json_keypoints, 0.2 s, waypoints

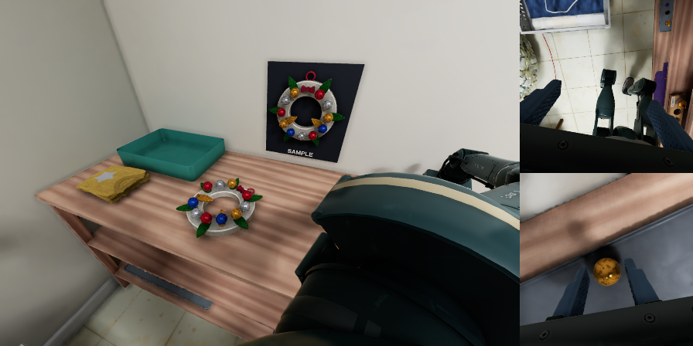R -59 -857 37, 7 -37 -93, -98 -18 0, 46. L 362 206 346, 0 0 -100, 0 -100 0, 110. Base. Head -50 35. Camera 86 -68 503, 53 -63 -57, -77 -64 0
{"right": {"points": [-67.2, -813.4, 148.5, -26.6, -851.2, 37.1, -91.2, -863.2, 37.0]}, "left": {"points": [362.0, 206.2, 465.8, 362.1, 141.1, 345.9, 362.0, 271.1, 345.8]}, "base": [0.0, 0.0, 0.000], "head": [-0.874, 0.612]}

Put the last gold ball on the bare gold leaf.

{"right": {"points": [-66.4, -813.7, 134.6, -35.6, -853.6, 23.2, -81.6, -861.8, 23.2]}, "left": {"points": [362.0, 206.5, 465.7, 362.1, 141.4, 345.8, 362.0, 271.4, 345.7]}, "base": [-0.5, -0.3, 0.000]}
